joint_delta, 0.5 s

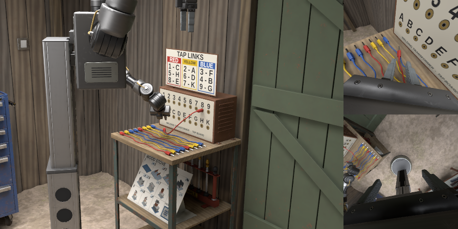R joints 161 9 -124 113 -40 57 -161, 378 -77 1444, 0 0 -100, 0 -100 0, 110. L joints 11 57 -51 102 -9 -89 -51, 404 552 913, 27 72 -64, 94 -35 0, 26. Torso joints 929. Base. Camera 1 -1576 1510, 20 94 -26, 98 -21 2

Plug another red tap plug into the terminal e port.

R500500500500500500500500 L550426473282524592505500
